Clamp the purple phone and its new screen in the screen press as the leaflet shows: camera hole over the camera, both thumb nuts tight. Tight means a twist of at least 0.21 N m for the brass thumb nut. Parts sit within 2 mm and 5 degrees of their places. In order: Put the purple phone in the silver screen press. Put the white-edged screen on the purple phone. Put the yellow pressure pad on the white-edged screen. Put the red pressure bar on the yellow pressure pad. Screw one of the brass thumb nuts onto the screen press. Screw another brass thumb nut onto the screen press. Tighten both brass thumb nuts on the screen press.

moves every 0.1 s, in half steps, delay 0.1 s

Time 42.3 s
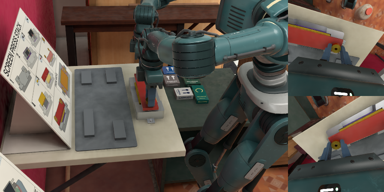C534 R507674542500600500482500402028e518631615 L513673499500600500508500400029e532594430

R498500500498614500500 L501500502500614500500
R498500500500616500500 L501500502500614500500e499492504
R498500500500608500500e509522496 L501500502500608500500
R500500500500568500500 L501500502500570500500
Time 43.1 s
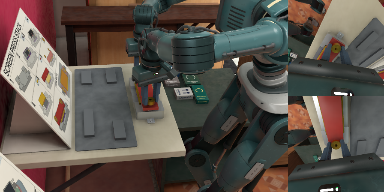C534 R506674542500600500403500474028e519634614 L513673499500600501413500450029e531592431

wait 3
R500500502500490500510 L500500500500490500510
R500500502500474500508 L500500502500474500508
R500500500500442500500 L500500500500440500500
R500500500500410500500 L500500500500410500500
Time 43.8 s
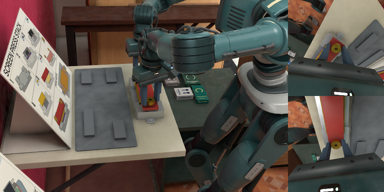C534 R506674542500600500406500466036e519634614 L513673500500600501417500444037e531592431

R500500500500394500500 L500500500500394500500e500500498
R500500500500390500500 L500500500500390500500
R500500500500388500500 L500500500500388500500
R500500500500390500500 L500500500500388500500e500504500
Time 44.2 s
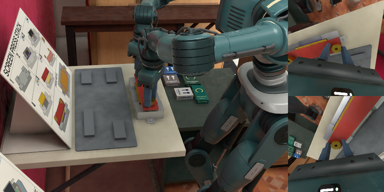C534 R507675542500600500450500414036e517629615 L513673500500600501473500404037e532593430

R500500500500390500500 L500500500500390500500
R500500500500388500500 L500500500500390500500
R498498500500388500500 L500500498500390500500e500500502
R500500500500390500500 L500500498498390500500
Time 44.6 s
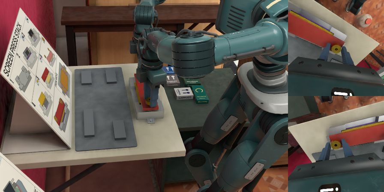C534 R506675542500600500526500404036e516625616 L513673500500600501550501413037e532595430

R500500500500390500500 L500500500500388500500
R500500500500390500500 L500500500500390500500
R500500500500390500500 L500500500500390500500e500504500
R500500500500390500500 L500500500500390500500
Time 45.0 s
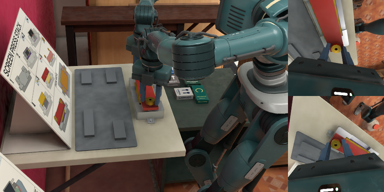C534 R506674542500600500587500451036e514621616 L513673499500600500597500475037e532595430

R500500500500390500500 L500500500500388500500
R500500500500390500500 L500500498500390500500
R500500500500390500500 L500500498500390500500e500500502
R500500500500388500500 L500500500500390500500
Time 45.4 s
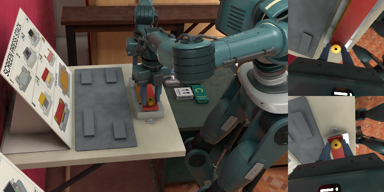C534 R506675542500600500596500527036e513618617 L513673499500600500586500551037e532597429

R500498500500388500500 L500500500500388500500
R500500500500390500500 L500502500500388500500
R500500500502390500500 L500500500500390500500e500506498
R500500500502390500500 L500500500500390502500
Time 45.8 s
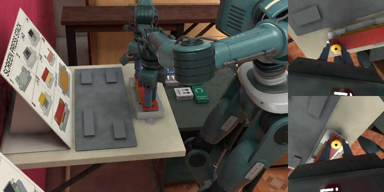C534 R507675542500600500548500588036e513615617 L513673499500600500524500597037e532598429

R500500498500390500500 L500500500500390502500
R498500500500390500500 L500500500500388500500e500504500
R500500502502388500500e496480501 L500500500500388500500
R500500500502396500500 L500500500500396500500
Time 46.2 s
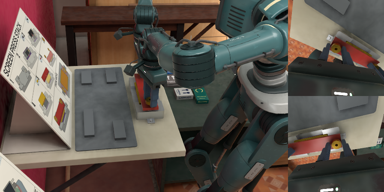C534 R506675542500600500472500596036e512612616 L513673499500600500448500585037e532599429

R500498498500434500500 L500500500500434500500
R500500500500474500500
hold
R500500500500500500500
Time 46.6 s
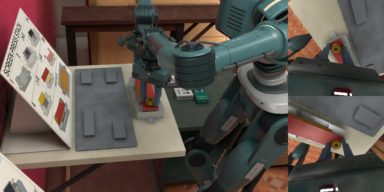C534 R506674542500600500429500571036e511610616 L513673499500600500413500550037e533600429

hold
R500500500500502500482 L500500500500502500482
R500500500500508500500 L500500500500508500500
R500500500500520500500 L500500500500520500500
R500500500500554500500 L500500500500554500500
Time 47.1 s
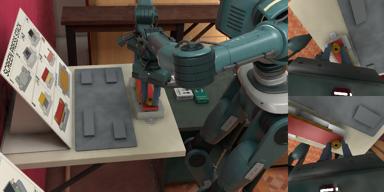C534 R506674542500600500431500572029e511610616 L513673499500600500415500552029e533600429

R500500500498590500500 L500500500500588500500
R500500500498608500500 L500500500500608500500e498488501
R500500498498610500500 L500500500500610500500
R500500498498610500500 L502500500500612498500
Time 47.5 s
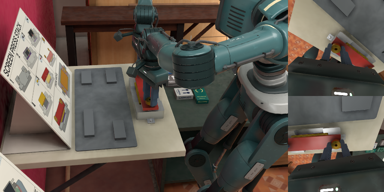C534 R506675542500600500478500598028e512612616 L513673499500600500454500589029e532599429

R500500498498610500500 L500500500500610498500
R500500498498612500500 L500500500500612498500e498494501
R500500498498612500500 L500500500500612500500
R500500498498612500500 L500500500500612500500
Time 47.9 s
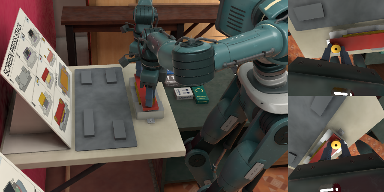C534 R506675543500600501554499584028e513615616 L513673499500600500530500595029e532598429

R500500498498610501500 L500500500500610500500e499492504
R500500498498610501500 L500500500500610500500
R501500496498612501500 L500500498500610498500
R499500496498612501500 L500500498500610498500e500492502
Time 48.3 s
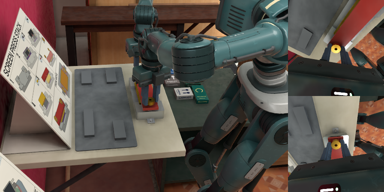C534 R506675543500600501598500521028e514618616 L513673499500600500589500545029e532596430

R499500498498610501500 L500500498500610500500
R499500498498610501500e504512501 L500500500500612500500
R499500498498610501500 L500500500498612500500
R499502498500612502500 L500500500500612500500e500492502
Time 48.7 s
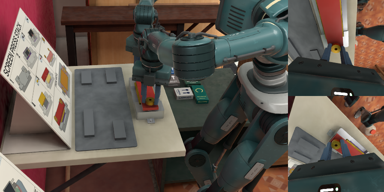C534 R507675543500600500583500445028e515622616 L513673499500600500595500468029e532595430

R499502498500612502500 L500500500500610500500
R499502498498612501500 L500500500498610500500
R499502498498610500500 L500500500500612500500e497490505
R499502498500610500500 L500500500500612500500
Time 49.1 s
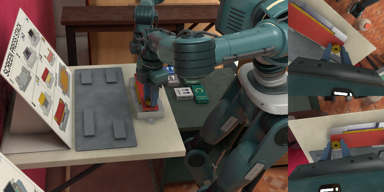C534 R507675542500600500519500402028e516626616 L513673499500600500544501410029e532594430

R498502500500612500500 L500500500498612500500
R498502500500612500500 L500500500500610500500
R498502500500610500500 L500500500500610500500
R498502500500610502500 L500500500500612500500
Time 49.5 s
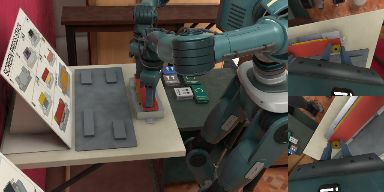C534 R507675542501600500443501418028e518629615 L513674499500600501467500406029e532593430

R500502500500604500500 L500500500500604500500
R500502500500568500500 L500500500500566500500
L500500500500526500500
hold
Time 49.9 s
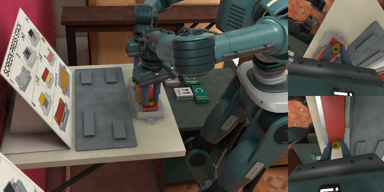C534 R506675542500600500404500471028e520634614 L513674499500600501415500447029e532593430

hold
R500502500500490500510 L500500500500490500510
R500502500500474500508 L500500500500476500508
R500500500500442500500 L500500500500442500500
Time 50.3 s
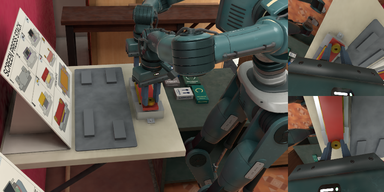C534 R507675542500600500404500471032e520634614 L513674499500600501415500447033e532593430

R500498500500410500500 L500500500500410500500
R500498502500392500500 L500500500500392500500e500504500
R498500501500390500500 L500500500500390500500
R500500500500390500500 L500500500500390500500
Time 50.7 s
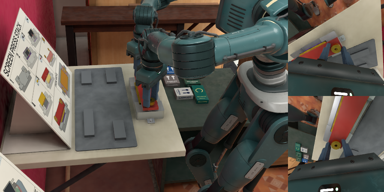C534 R506675542500600500435501424036e518630615 L513674499500600501456500410037e532594430

R500500498500390500500 L500500500500390500500e500504500
R500500500500388500500 L500500500500388500500
R500500500500388500500 L500500500500388500500
R500500500500390500500 L500500500500390500500
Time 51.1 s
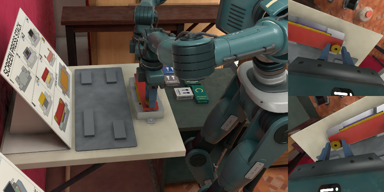C534 R506675542500600501508500400036e516625616 L513673499500600501533501406037e532595430

R500500500500390500500 L500500500500390500500e500504498
R500500500500390500500 L500500500498390500500
R500500500500390500500 L500500500498388500500
R498498500500390500500 L500500500500388500500
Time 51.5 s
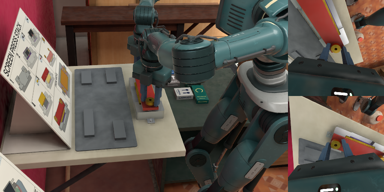C534 R507675542500600500577500436036e515622616 L513673499500600500590500457037e532597429

R500500500500390500500 L500502498500390500500e503508495
R500500500500390500500 L500500498500390500500
R500500500500390500500 L500500500500390502500e500504502
R500500500500390500500 L500500500500390502500
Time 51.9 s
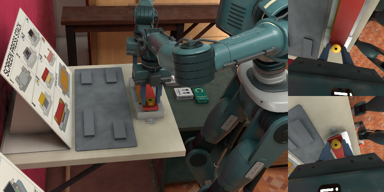C534 R507675542500600500600500509036e514617616 L513673499500600500594500535037e532599429

R500500500500388500500 L500500500500390500500
R500498500500388500500 L500500500500388500500e503510497
R500500500502390500500 L500502500500390500500
R498500500502390500500 L500500502500390500500e500504500
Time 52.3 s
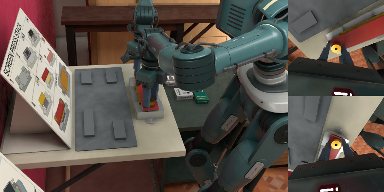C534 R507675542500600500563500578036e513614617 L513674499500600500541500591037e533601429

R500502500500388500500 L500502500500390500500
R500498500500390500500 L500498500500390502500
R500498500500390500500 L502498500500388502500
R500500498502390500500e495480497 L500500500500390500500e500506498
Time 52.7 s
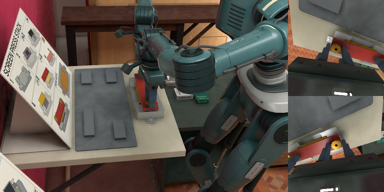C534 R506675542500600500489500599036e512611616 L513674499500600500464500593037e533603428

R500500500502396500500 L498502500500396500500
R500500500500432500500 L500500500500432500500
R500500500500474500500
L500500500
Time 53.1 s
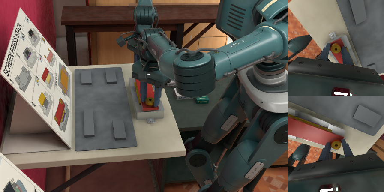C534 R507675542500600500429500571036e511608616 L513674499501600500414501550037e533604428

hold
hold
hold
R500500500500508500482 L500500500500508500482
